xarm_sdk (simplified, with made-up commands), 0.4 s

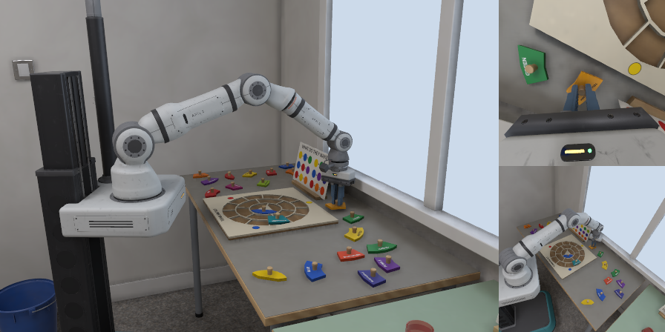R 703 262 34, 0 0 -100, -79 61 0, 13. Base. Camera 482 -1238 575, -6 96 -26, 100 6 -2
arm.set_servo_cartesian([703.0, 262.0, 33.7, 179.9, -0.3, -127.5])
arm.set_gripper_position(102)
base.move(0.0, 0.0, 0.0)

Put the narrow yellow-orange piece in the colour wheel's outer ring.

arm.set_servo_cartesian([633.4, 255.1, 74.1, 179.8, -0.4, -138.3])
arm.set_gripper_position(0)
